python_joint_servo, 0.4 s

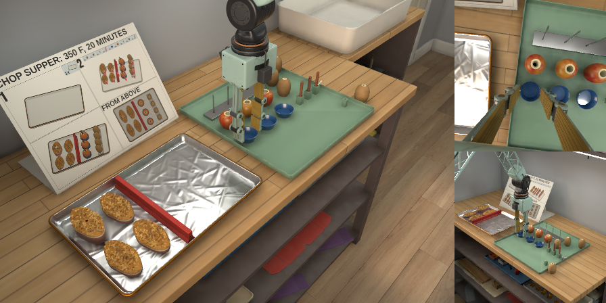R joints -10 46 101 -1 34 10, 814 134 45, 0 0 -100, 1 -100 0, 58. Torso joints 158. Camera 211 810 728, 54 -53 -65, -71 -71 -1
arm.servo_j([-0.172, 0.795, 1.756, -0.009, 0.589, 0.170])
arm.gripper.move(0.058)
torso.move(0.158)

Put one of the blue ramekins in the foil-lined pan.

arm.servo_j([-0.222, 0.778, 1.701, -0.010, 0.663, 0.217])
arm.gripper.move(0.053)
